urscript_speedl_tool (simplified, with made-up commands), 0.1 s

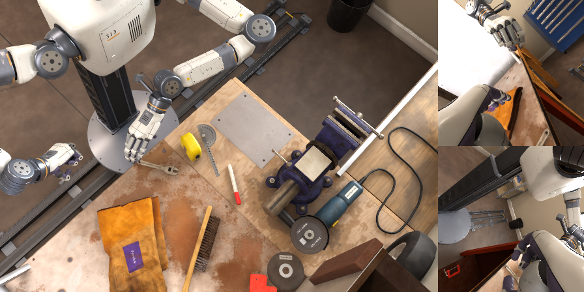R -359 1284 433, 40 91 -6, 24 -3 97, 15, tips 17 26 106, 17 68 108, 7 43 74, -10 40 66, -22 39 60. L -171 1314 514, -4 94 -35, 62 30 72, 96, tips 15 12 123, 21 -104 125, 4 -106 125, -12 -107 121, -28 -102 104. Base. Camera 2329, 5 93 37, 100 -5 0

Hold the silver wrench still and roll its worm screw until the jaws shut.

right: speedl(in_tool([-0.118, 0.090, 0.112, 0.00, 0.00, 0.00]), a=5)
right: rq_move(215)
right: set_thumb([0.000, 0.000, 0.000])
right: set_index([0.000, 0.000, 0.000])
right: set_middle([0.000, 0.000, 0.000])
right: set_ring([0.000, 0.000, 0.000])
right: set_little([0.000, 0.000, 0.000])
left: speedl(in_tool([-0.211, -0.022, 0.070, 0.00, 0.00, 0.00]), a=5)
left: rq_move(0)
left: set_thumb([0.000, 0.000, 0.000])
left: set_index([0.000, 0.000, 0.000])
left: set_middle([0.000, 0.000, 0.000])
left: set_ring([0.000, 0.000, 0.000])
left: set_little([0.000, 0.000, 0.000])
set_base([0.000, 0.000, 0.00])
